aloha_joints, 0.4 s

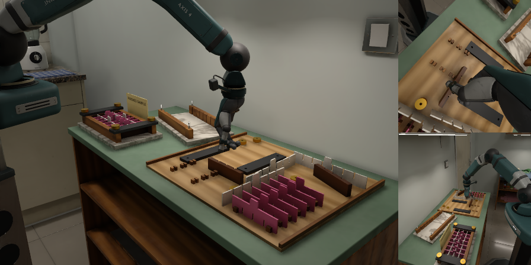R joints 57 53 80 47 -120, 342 -509 909, -28 -53 -80, 37 71 -60, 0, tips 56 50 114, 20 42 116, 5 40 110. Torso joints 703. Base. Camera -439 -881 1254, 80 50 -33, 52 -85 -1
[1.001, 0.931, 1.392, 0.827, -2.087, 0.00, 0.056, 0.050, 0.114, 0.020, 0.042, 0.116, 0.005, 0.040, 0.110, 0.703, 0.000, 0.000, 0.000]

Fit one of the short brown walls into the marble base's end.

[1.006, 0.956, 1.387, 0.806, -2.106, 0.00, 0.056, 0.050, 0.114, 0.020, 0.042, 0.116, 0.005, 0.040, 0.110, 0.703, 0.000, 0.000, 0.000]
